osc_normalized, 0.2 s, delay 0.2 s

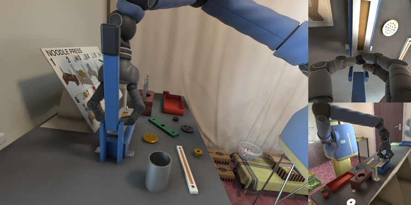R 705 112 92, -10 22 -97, -97 -26 4, 16, tips 0 -21 158, 15 17 160, -15 18 160. Base. Camera 525 463 316, 21 -91 -36, -96 -27 12

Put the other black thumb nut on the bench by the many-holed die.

[0.000, 0.001, 0.004, 0.001, 0.000, 0.005, 0.99, 0.000, 0.000, 0.000, 0.000, 0.000, 0.000, 0.000, 0.006, 0.002, 0.000, 0.000, 0.000]
